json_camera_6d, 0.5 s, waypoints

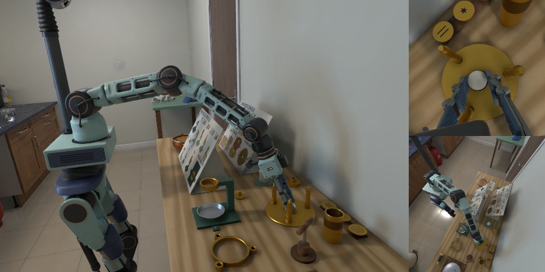R 294 226 923, 45 88 15, -33 32 -89, 37. Base. Camera 565, -6 -95 -31
{"arm": {"position": [0.294, 0.226, 0.923], "rotation": [0.833, -0.349, -0.429, -0.327, 0.316, -0.891], "gripper": 0.037}, "base": [0.000, 0.000, 0.000]}

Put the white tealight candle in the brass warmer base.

{"arm": {"position": [0.295, 0.233, 0.925], "rotation": [0.832, -0.352, -0.429, -0.326, 0.316, -0.891], "gripper": 0.049}, "base": [0.000, 0.000, 0.000]}
